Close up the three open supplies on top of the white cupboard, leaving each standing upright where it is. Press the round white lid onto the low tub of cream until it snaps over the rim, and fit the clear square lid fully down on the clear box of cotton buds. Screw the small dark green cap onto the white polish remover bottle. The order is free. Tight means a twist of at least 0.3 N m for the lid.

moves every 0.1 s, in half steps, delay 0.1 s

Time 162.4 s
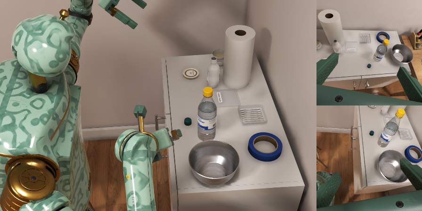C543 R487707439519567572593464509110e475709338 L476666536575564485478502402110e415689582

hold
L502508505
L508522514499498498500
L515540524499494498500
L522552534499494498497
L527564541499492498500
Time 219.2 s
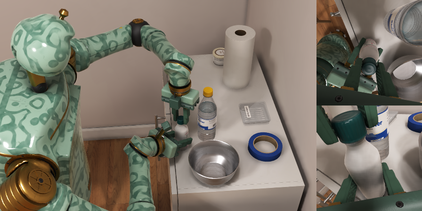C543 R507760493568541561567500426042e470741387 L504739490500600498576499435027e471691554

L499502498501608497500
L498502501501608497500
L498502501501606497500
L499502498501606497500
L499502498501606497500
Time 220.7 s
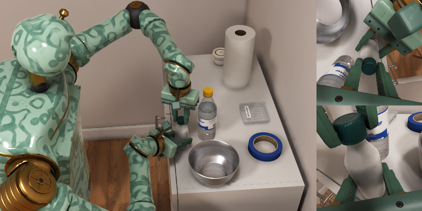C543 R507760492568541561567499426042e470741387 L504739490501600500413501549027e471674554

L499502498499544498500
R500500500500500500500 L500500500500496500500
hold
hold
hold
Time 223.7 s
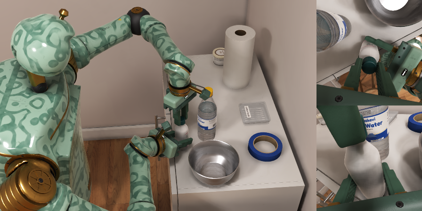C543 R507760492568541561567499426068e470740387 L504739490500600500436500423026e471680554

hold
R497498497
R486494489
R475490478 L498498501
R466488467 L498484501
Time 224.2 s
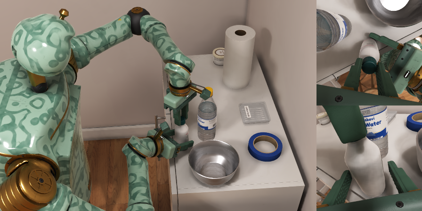C543 R504759490568541561567500426068e469742384 L504739490500600500436500423026e471681554

R461482460 L499472507500498500500
R465468456504500494500 L499474529500492500500
R477456458509500490500 L503484551500484500500
R487448460512498488500 L502492569500478500500
R496442460513496485500 L503496582500476500500
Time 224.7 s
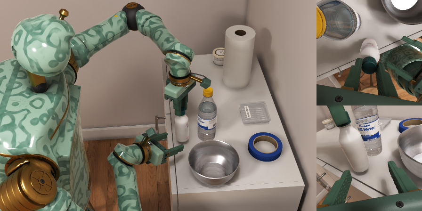C543 R496749478570533563567500426068e466743373 L505734500500600500445500417026e465678561

R499442463513498485500 L508496588500472500500
R498446466511498486500 L513496590502470499500
R499454472510498489500 L521496591502472499500
R499466478508498492500 L527498591500470500500
R500482489 L532500588500470500500
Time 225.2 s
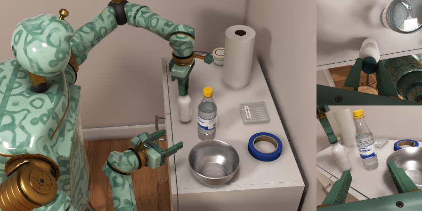C543 R496736470571519568569500428068e466740362 L510734525500600499470499405026e453679570

R501494497501500497500 L536500587502470499500
R500498500 L540498585502470499500
L540498585500470500500
L540498585500470500500
L542500584502470499500
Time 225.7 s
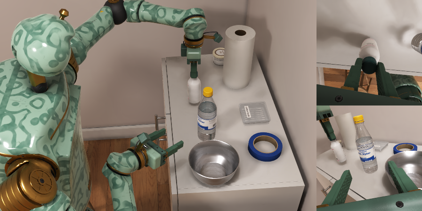C543 R496735469571518568569499428068e466740362 L520734550499600499499499400026e451679571

L546500580502474499500
L552500573502480499500
L555502561501490497500
L553504547501496497500
L545508533
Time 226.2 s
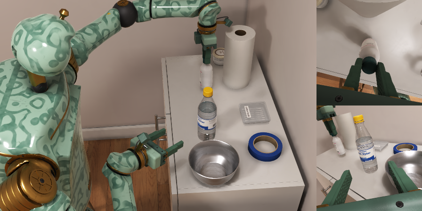C543 R496735469571518568569499427068e466740362 L534735569500600499515499401026e462680564

L536514521
L520518511
L507518501
L501510497
hold
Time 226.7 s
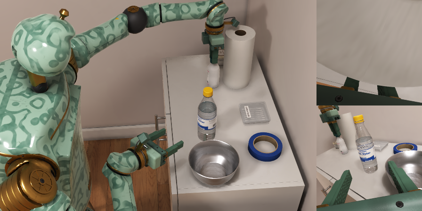C543 R496735469571518568569499428068e466740362 L539739572500600500515500401026e467682559

hold
L499500498
hold
L499502498500500500526
L500500500
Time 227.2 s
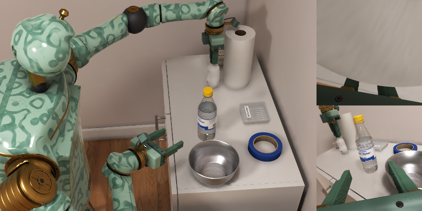C543 R496735469571518568569499428068e466740362 L539739572500600500515500401041e467682559

L498490501
L498472501
L495458498499502498500
L492448492
L487450486501504488500
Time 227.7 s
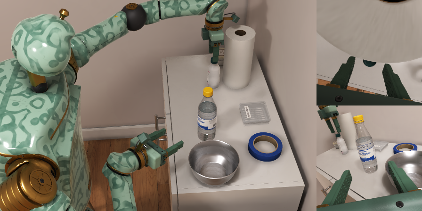C543 R496735469571518568569499428068e466740362 L538731571501600500514500401052e466678560

L482464479502510471500
L478476475504514459504
L474482466504516450500
L470486456503518446500
L470490456499518444500
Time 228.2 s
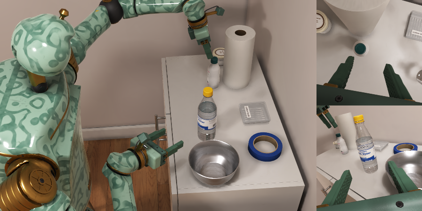C543 R496735469571518568569499428068e466740362 L532725563539592501500501400056e440681577

L473496457495518443500
L473502459493518444500
L475504463494518446503
L477504467494516452500
L480502469494512461500
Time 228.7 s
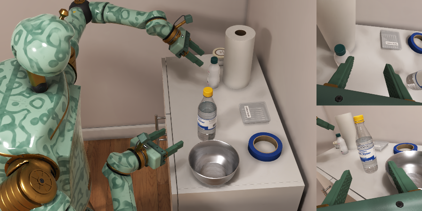C543 R496735469571518568569499428068e466740362 L525725553578562489485501401059e414684582

L485502476495510469500
L488502483497508477500
L492502491497506488500
hold
L500500500500500500500
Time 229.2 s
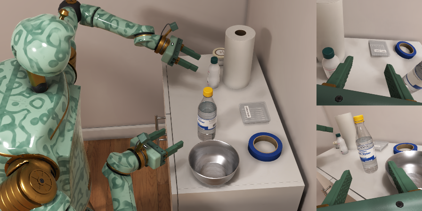C543 R496735469571518568569499428068e466740362 L522725549587547482479501402059e408684582

hold
hold
L516504493502498505506
L533512486502496510515
L550520480502492514500
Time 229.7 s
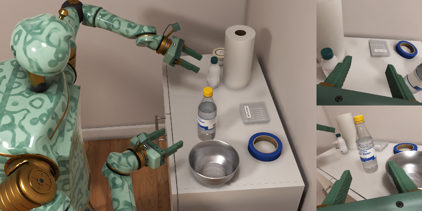C543 R496735469571518568569499427068e466740362 L526727548585550484480502402074e413685582

L561526475503490521513
L574530470504490524500e610506482
L583534466505488526512e623502468
L587536464506486528500e623504457
L581544460506486528505e623506442
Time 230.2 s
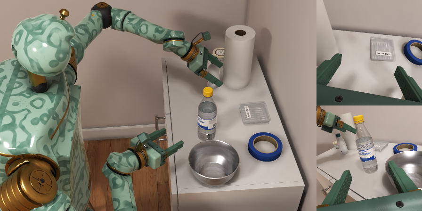C543 R496735469571518568569499427068e466740362 L547736539572569494490502400099e444687575

L577548457504488524500e614506432
L574552454503490523504
L564554457504490520500
L554550459505492515500
L544544465504494514500
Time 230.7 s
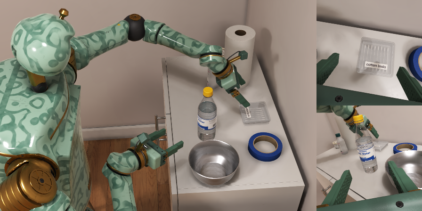C543 R496735469571518568569499427068e466740362 L566750527557582503499505400108e470691555

L533534475502494510500
L519516487
hold
L498500501500500500500
hold
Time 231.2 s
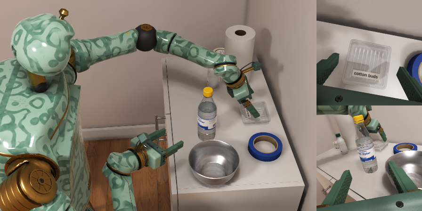C543 R496735469571518568569499428068e466740362 L571755524552585506501506400108e476692547

L500502500
L504512500
L509524500
L510534502
L507540501
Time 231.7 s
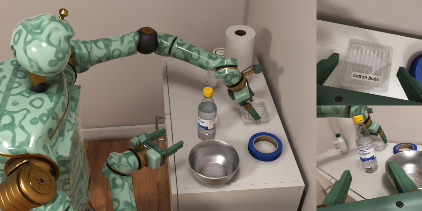C543 R496735469571518568569499428068e466740362 L573760524552585506501506400108e477696544

L503536501
L500524500
L500512500
hold
hold
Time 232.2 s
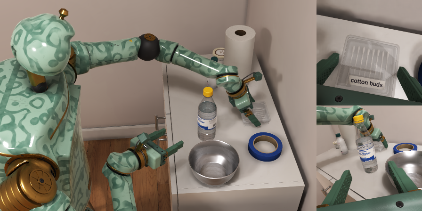C543 R496735469571518568569499428068e466740362 L573766524552585506501506400108e478699542

hold
L498498501500496500500
L498498501500494500460
L499498498500496500460
L499498498500498500460
hold
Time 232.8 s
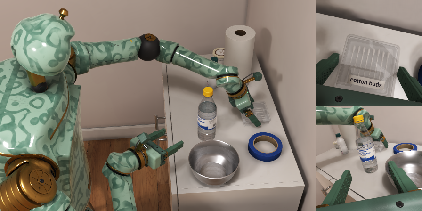C543 R496735469571518568569499428068e466740362 L573766524552585507504506400108e478699541

hold
hold
L500500500500500500460
L500500500500500500490
L498500501500500500490
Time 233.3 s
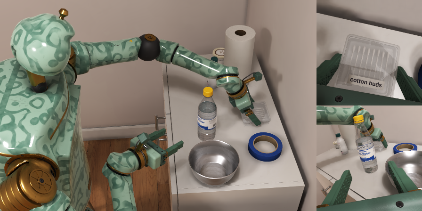C543 R496735469571518568569499428068e466740362 L573766524552585507504506400099e478699541

L498498501500500500490
L499496503
L500496504
L500496504
L501496506498500501500
L501498506496500502500
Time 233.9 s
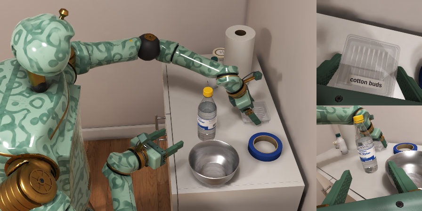C543 R496735469571518568569499428068e466740362 L573766525552585507505506400099e478699542

L502500504495500502500
L501500502495500504500
L498502501497500503500
L498504501497500503500
hold
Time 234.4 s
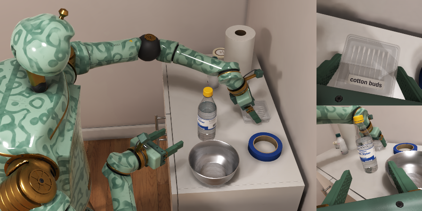C543 R496735469571518568569499428068e466740362 L574765526550586504504502400099e478699541

hold
hold
hold
L497506499
L497512499496500502500
L497516499
